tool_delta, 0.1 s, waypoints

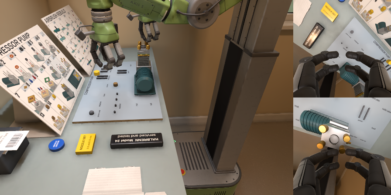R 13 276 910, 11 99 5, -39 0 92, 14, tips 18 -15 131, 18 15 131, -18 15 131, -18 -15 130. L -131 272 602, 0 100 0, -69 0 73, 15, tips 19 15 131, 18 -16 131, -18 -15 130, -18 15 130. Base. Camera 1278, 0 55 84, 100 0 0

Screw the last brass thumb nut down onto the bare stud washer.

R502509502493500445499t500500500m500500500r500500500 L500500501500499501501t500500500i500500500m500501500r500500500 B500500500
